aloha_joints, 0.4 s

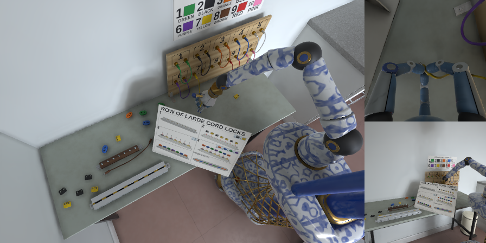R joints -10 60 35 94 -39 22 102, 488 366 50, 7 34 -94, 76 -63 -17, 7, tips 0 -10 131, 11 5 132, -11 5 132. Torso joints 588. Base. Camera 33 657 1016, 38 -16 -91, -30 -95 4
[-0.175, 1.047, 0.606, 1.638, -0.678, 0.390, 1.776, 0.05, 0.000, -0.010, 0.131, 0.011, 0.005, 0.132, -0.011, 0.005, 0.132, 0.588, 0.000, 0.000, 0.000]

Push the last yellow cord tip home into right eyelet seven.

[-0.176, 1.040, 0.651, 1.655, -1.010, 0.440, 1.316, 0.00, 0.000, -0.010, 0.132, 0.001, 0.003, 0.126, -0.001, 0.002, 0.125, 0.588, 0.000, 0.000, 0.000]
